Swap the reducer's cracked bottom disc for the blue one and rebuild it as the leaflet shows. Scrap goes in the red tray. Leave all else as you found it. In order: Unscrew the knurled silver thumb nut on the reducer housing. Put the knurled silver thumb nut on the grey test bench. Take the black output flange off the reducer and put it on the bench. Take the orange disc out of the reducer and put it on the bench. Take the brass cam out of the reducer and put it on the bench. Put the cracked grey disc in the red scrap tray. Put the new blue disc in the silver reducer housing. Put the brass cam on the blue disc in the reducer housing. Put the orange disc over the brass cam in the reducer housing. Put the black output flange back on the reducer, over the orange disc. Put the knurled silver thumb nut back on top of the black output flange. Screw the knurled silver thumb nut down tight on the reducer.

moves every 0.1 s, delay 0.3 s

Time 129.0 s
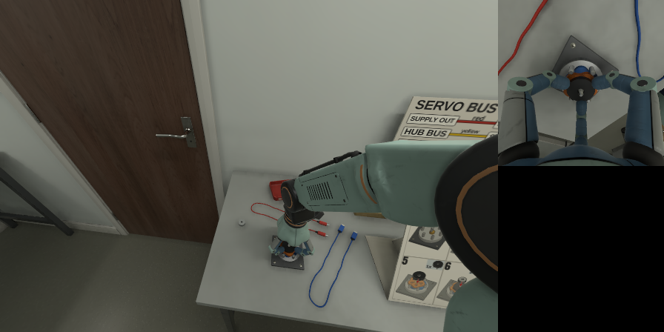C541 R530644321502600499494499400037t500473632i523513632m477514632e546519264

R500500500
hold
hold
Rt500499500
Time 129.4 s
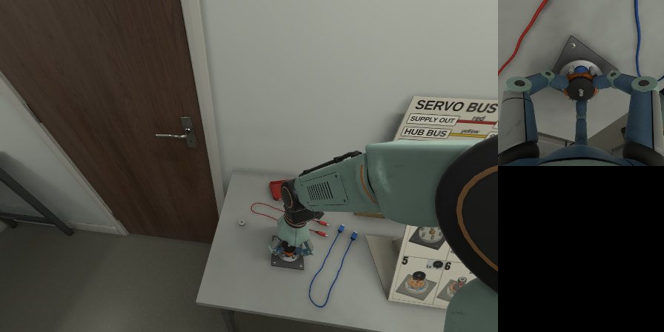C541 R536646324502600499493499400043t500470633i526514633m475515632e551520266

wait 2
R500499500
R500497500
R500492500
R500486500i501501500
R500485500
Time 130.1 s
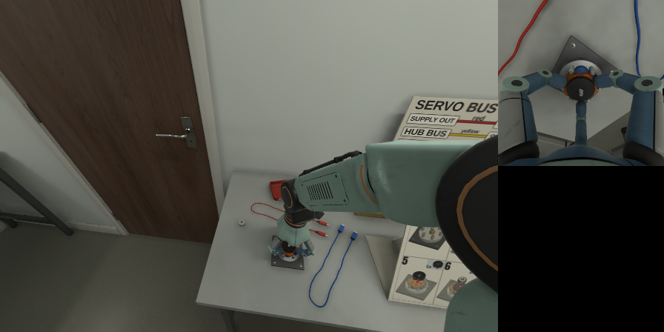C541 R530644321502600499494499400047t500468633i527515633m473516632e546519264

R500487500m499500500
R500492500
hold
hold
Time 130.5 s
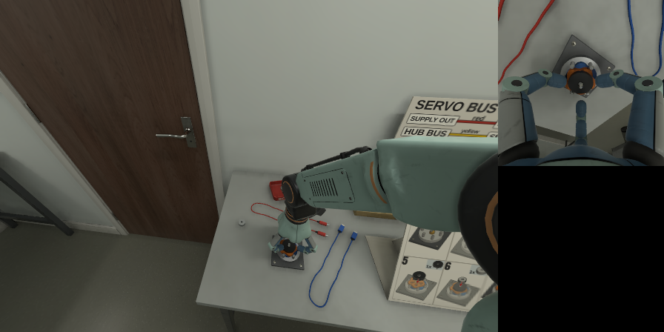C541 R530639321502600500494500400047t500468633i528516633m473516632e547517261

hold
R496498503t500504500i495498500m504498500
R490496507
R480497514i495497500m504498500
